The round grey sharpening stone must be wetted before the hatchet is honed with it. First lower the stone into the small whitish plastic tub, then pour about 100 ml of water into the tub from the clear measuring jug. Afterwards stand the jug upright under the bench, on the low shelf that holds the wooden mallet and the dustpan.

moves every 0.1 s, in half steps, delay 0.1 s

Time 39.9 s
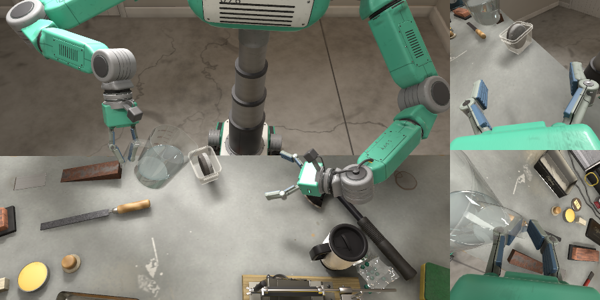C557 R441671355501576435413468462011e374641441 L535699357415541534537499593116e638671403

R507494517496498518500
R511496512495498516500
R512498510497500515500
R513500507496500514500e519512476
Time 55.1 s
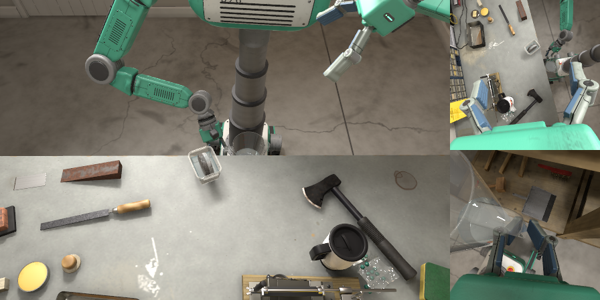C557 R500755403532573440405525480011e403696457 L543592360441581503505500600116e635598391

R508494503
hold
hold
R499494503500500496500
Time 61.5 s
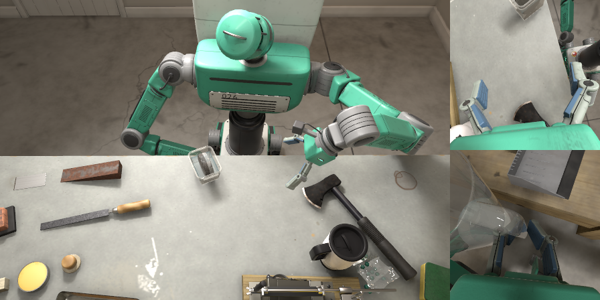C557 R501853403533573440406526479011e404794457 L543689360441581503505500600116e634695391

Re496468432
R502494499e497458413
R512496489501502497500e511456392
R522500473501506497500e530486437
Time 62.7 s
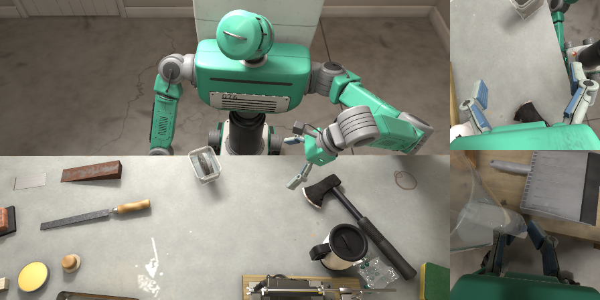C557 R530858376522573436403526496011e440795429 L543690360441581503505500600116e634696391

R567508435500510496500
R558510435500508496500
R544514438500506496500
R528518442500504496500
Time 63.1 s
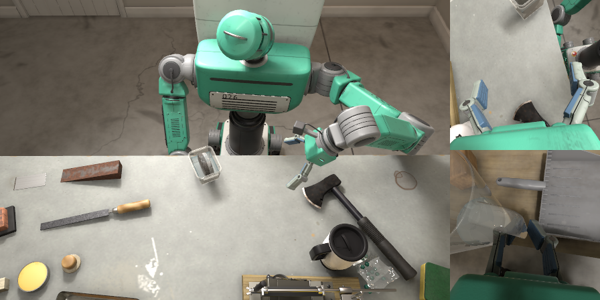C557 R544862361518574435403526503011e460792425 L543690360441581503505500600116e634695391

R512522451
R504524460
R499522473498500496500
R498518483
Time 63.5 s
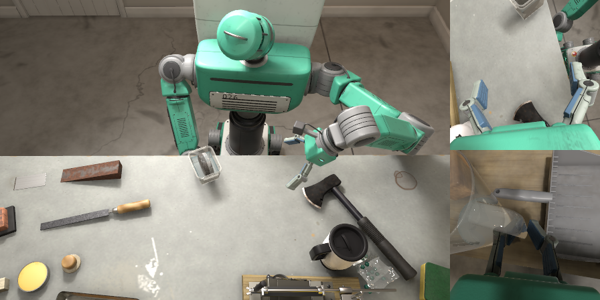C557 R546869352517574435403526504011e470790424 L543690360441581503505500600116e634695391

R497514495
R497510499
R498504501
R497504499501500502519
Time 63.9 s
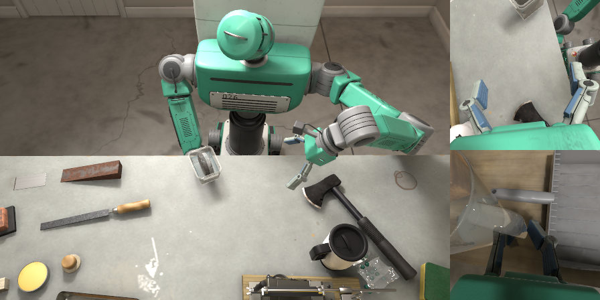C557 R546871351518573434404527503011e473790425 L543689360441581503505500600116e634695391

hold
hold
R496502502
hold
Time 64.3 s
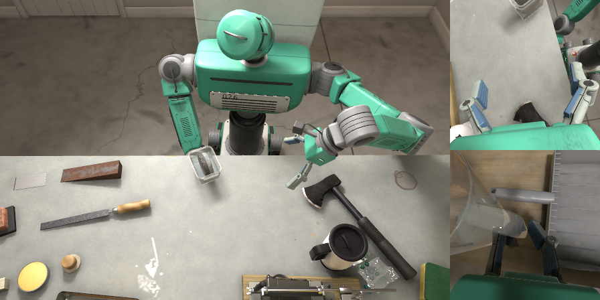C557 R545872351517574435403526504030e474790425 L543690360441581503505500600116e634695391

hold
R499496503
R499488507
R501480515
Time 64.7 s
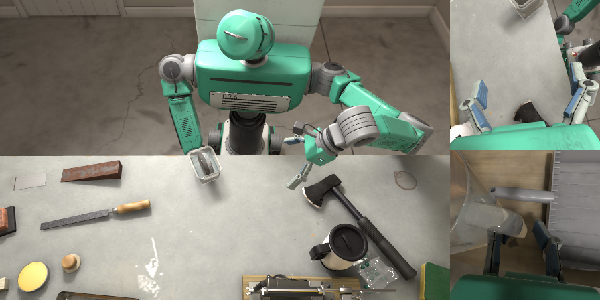C557 R546871352517574435403526504030e473790425 L543690360441581503505500600116e634695391

R502470526
R501462536500500500506e465512507
R500458547e460516510
R497458558498500501529
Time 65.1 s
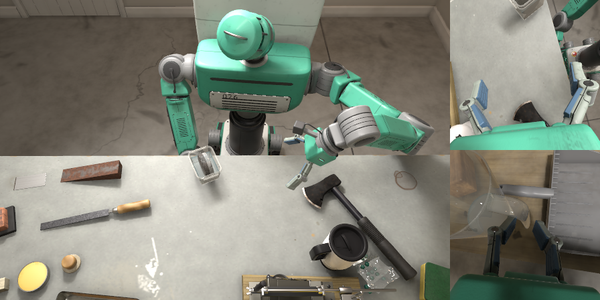C557 R546864359517574435403526504030e465792426 L543690360441581503505500600116e634695391

R493462572
R491464577500500500540
R491472568
R492480554
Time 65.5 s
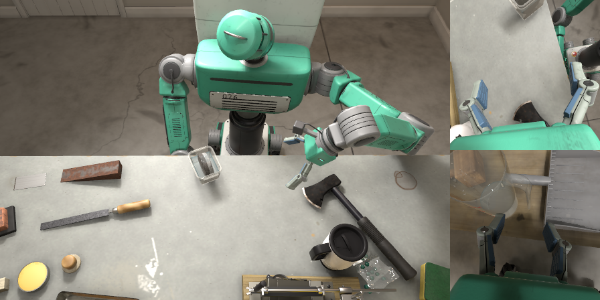C557 R545857374517573434403526503070e455796429 L543689360441581503505500600116e634696391

R495488537
R497492520
hold
hold
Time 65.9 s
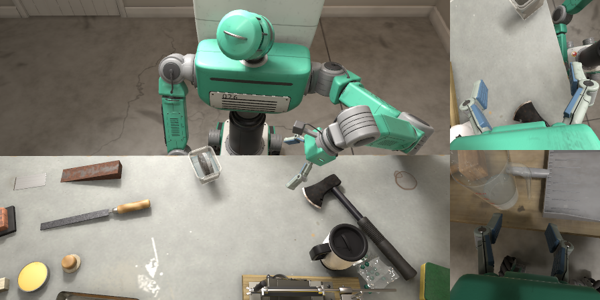C557 R544855379517574434403526503070e453797431 L543690360441581503505500600116e634696391

hold
hold
hold
hold
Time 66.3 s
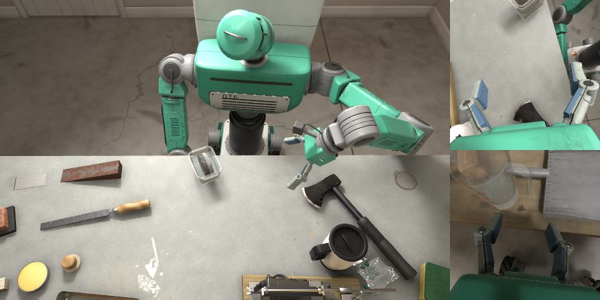C557 R544855379517574434403526504070e454797431 L543690360441581503505500600116e634696391

R497498499
hold
hold
R498496501
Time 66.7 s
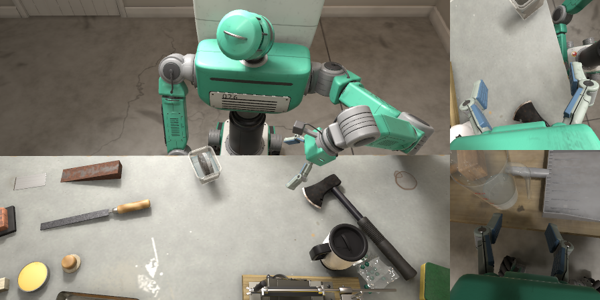C557 R544856379517574435403526503070e453797430 L543690360441581503505500600116e634696391

hold
hold
hold
hold
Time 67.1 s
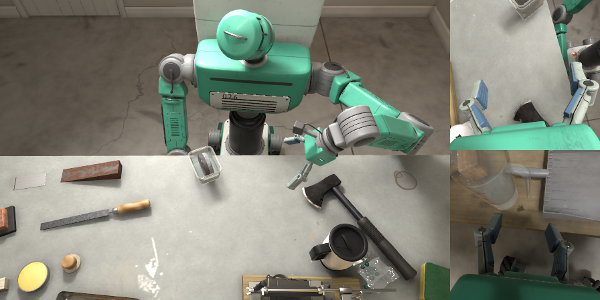C557 R544855379517574434403526504070e453797430 L543690360441581503505500600116e634696391

hold
hold
hold
hold
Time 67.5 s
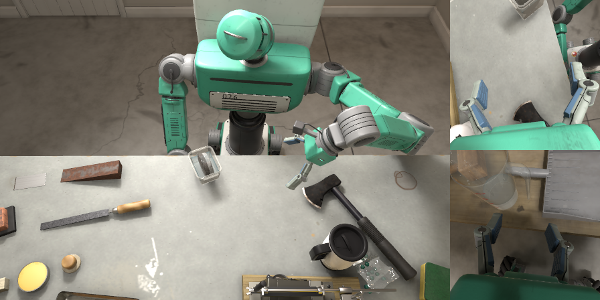C557 R544855379517574434403526504070e453797430 L543690360441581503505500600116e634696391

hold
hold
hold
hold
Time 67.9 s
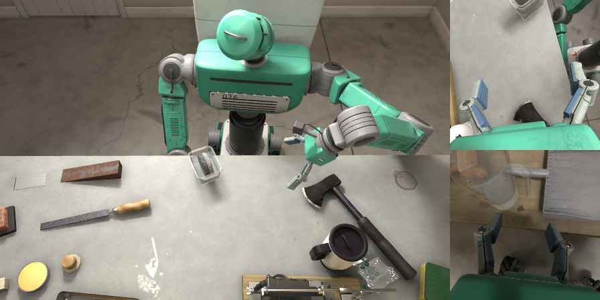C557 R544855379517574434403526504070e453797430 L543690360441581503505500600116e634696391

hold
hold
hold
hold
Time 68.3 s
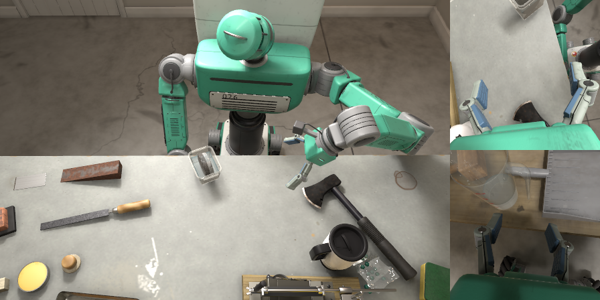C557 R544855379517574434403526504070e453797430 L543690360441581503505500600116e634696391

done
